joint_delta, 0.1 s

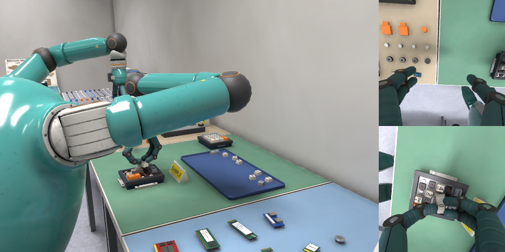R joints 120 55 -73 131 99 -89 107, 352 -65 55, 0 -1 -100, 100 -8 0, 9, tips 0 -15 130, 12 10 131, -12 10 131. L joints 129 75 -73 109 -69 99 -49, 473 186 172, 1 0 -100, -41 -91 0, 97, tips 0 58 145, 12 -57 146, -12 -57 147. Torso joints 344. Base. Camera -238 -799 417, 71 65 -26, 67 -74 -3

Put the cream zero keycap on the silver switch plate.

R519440488516499514733491t500504498i500497499m500497498 L500500500500500499500501t500501501i500500500m500499500 B500500500
